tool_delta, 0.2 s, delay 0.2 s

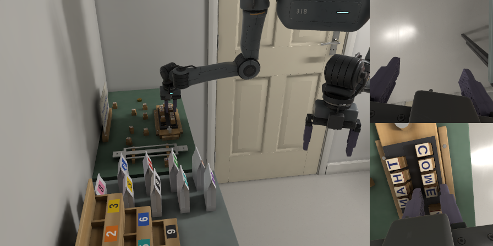R -85 714 1435, -2 98 19, 99 0 13, 28. L 360 482 726, 0 100 0, -95 0 30, 94. Base. Camera 773, -1 48 87, 100 2 0

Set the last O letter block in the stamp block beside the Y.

R505500478500500500500 L500500500 B500500500
